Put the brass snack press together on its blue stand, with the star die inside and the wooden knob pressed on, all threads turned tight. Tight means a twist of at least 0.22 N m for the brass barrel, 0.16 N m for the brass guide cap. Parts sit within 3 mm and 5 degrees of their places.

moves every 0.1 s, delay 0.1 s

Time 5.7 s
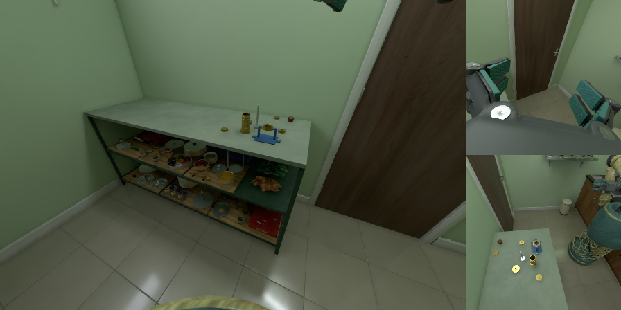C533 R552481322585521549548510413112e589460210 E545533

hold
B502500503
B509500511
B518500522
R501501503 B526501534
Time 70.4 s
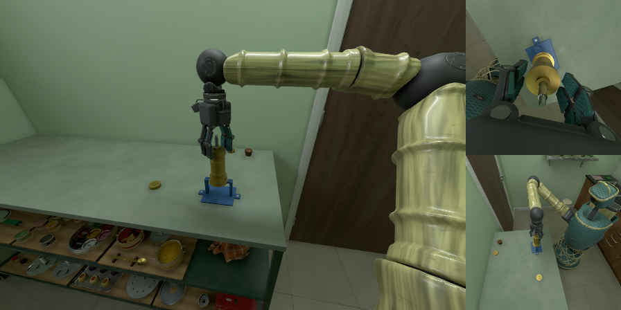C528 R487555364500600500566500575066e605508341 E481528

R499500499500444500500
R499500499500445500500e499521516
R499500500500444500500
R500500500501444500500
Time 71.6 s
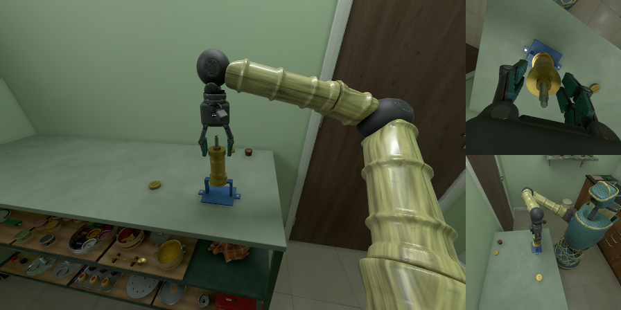C528 R488555364499600500401499487066e603531357 E481528

R499498498500484500500
R499500500500501500500
R500501500500518500500
R500501500500533500500
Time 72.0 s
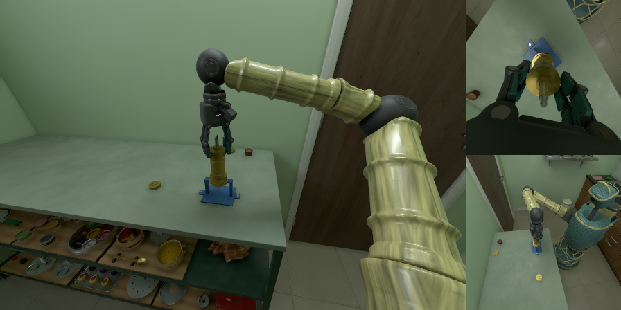C528 R487555364500600500408500462056e603528355 E481528

R500501501500544500500
R501501501500551500500
R501501501500556500500
R501501501500557500500
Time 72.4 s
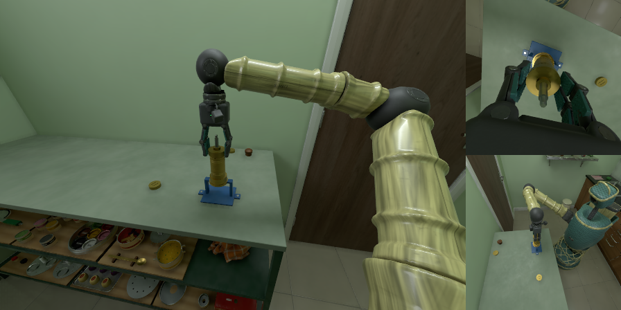C528 R487555364500600500402500520056e605522352 E481528

R501501501500557500500
R501501501500557500500e501483488
R501500501500558500500
R501500501500557500500
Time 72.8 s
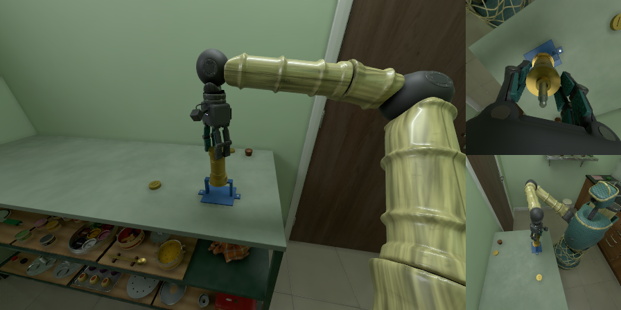C528 R487555364500600500449500586056e605514346 E481528

R501500501500557500500
R501500501499557500500
R502500501499557500500
R502500501499556500500
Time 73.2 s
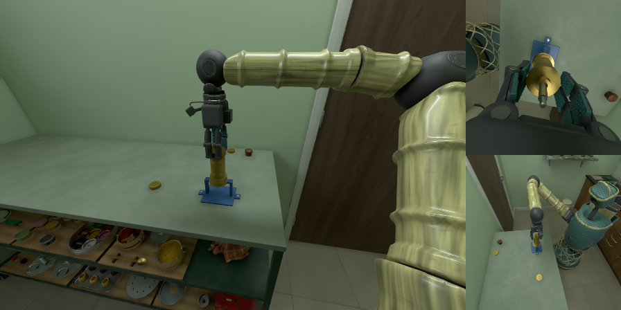C528 R487556364499600500530500596056e605505339 E481528

R502500501499557500500e496479482
R502500501499558500500
R502500501499557500500
R502500501499556500500
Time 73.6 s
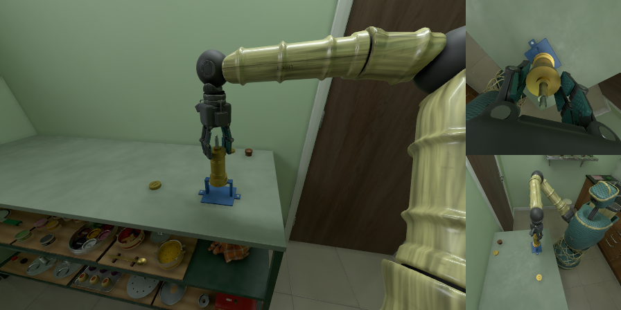C528 R487556364500600500591500542056e603495331 E481528

R502500501500557500500
R502500502500557500500
R503500502500558500500
R503499502500555500500e488480476
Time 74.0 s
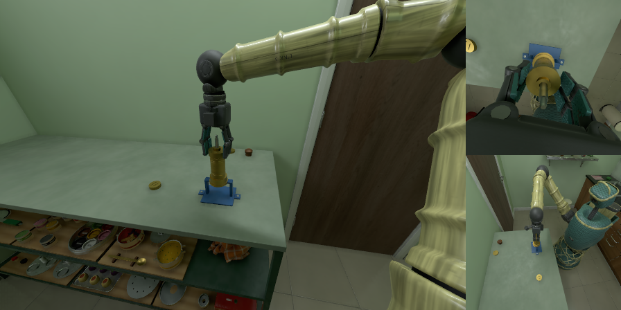C528 R487556364500600500593500462056e598484320 E481528

R503499502500546500500e498496494
R502499502500534499500e505507508
R502499502500519499500
hold
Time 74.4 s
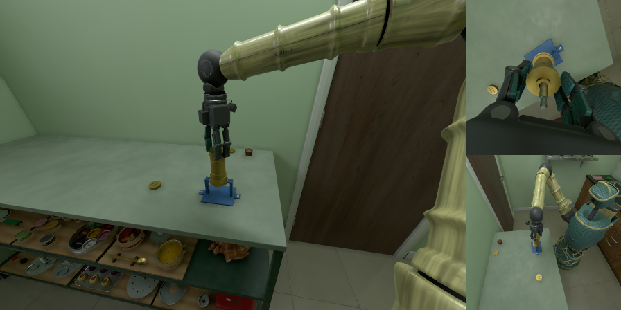C528 R487556364499600500549500413056e597481316 E481528

hold
R500500500500500500500
hold
hold
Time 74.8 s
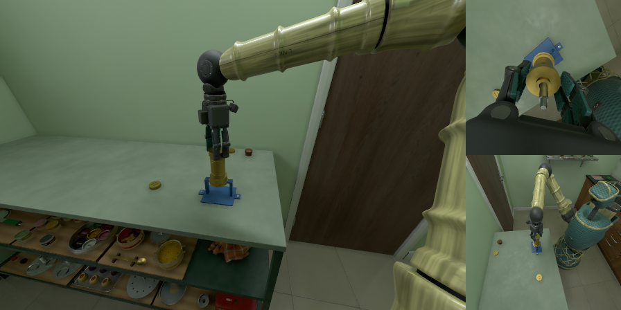C528 R487556364499600500545500411056e597481317 E481528

hold
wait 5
R501500501500487499510e507512513
R502500501501472499500
R502500502500458500500
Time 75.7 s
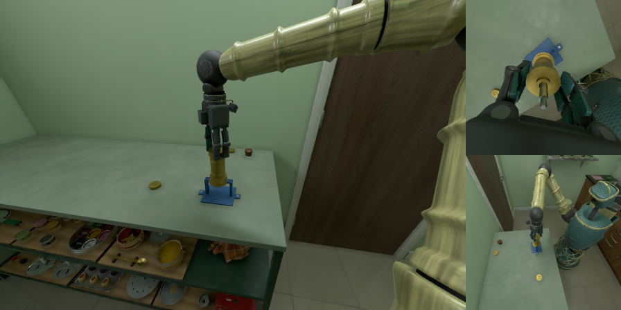C528 R487556364500600500551500414061e598483319 E481528

R500499499500450500500
R498500499500446500500e510527526
R499501500500445500500
R500501500500446500500
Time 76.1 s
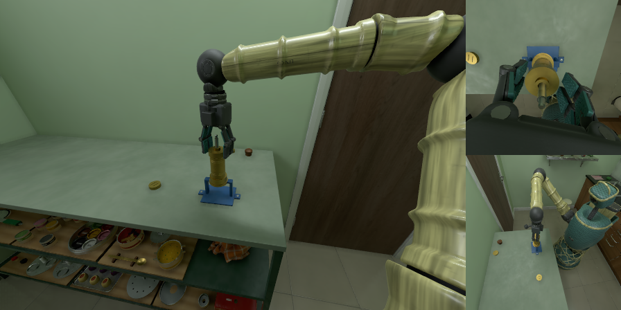C528 R488556364500600500594500467066e602493329 E481528

R499500499500446500500
R499499499500445500500
R499500500500446500500e503523519
R499500500500446500500
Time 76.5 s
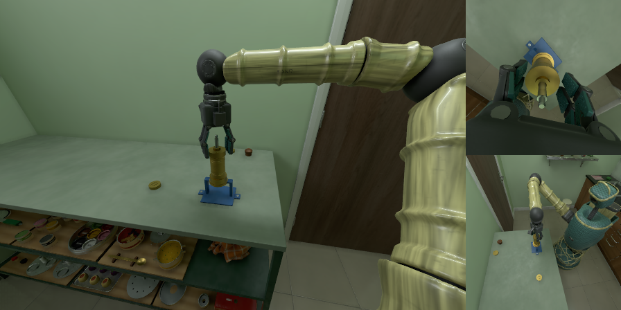C528 R488556364500600500589500546066e605503337 E481528

R499501499500446500500
R499500499500446500500
R500500499500446500500
R500500500500445500500e499521516
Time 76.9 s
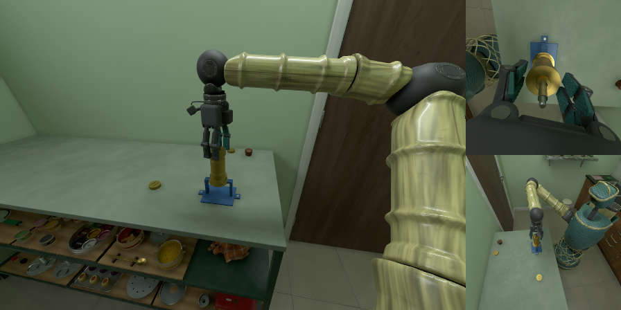C528 R487556364500600500528500596066e605511344 E481528

R499500500500446500500
R499501500501446500500
R499500499501446500500
R500500499500445499500e497519513
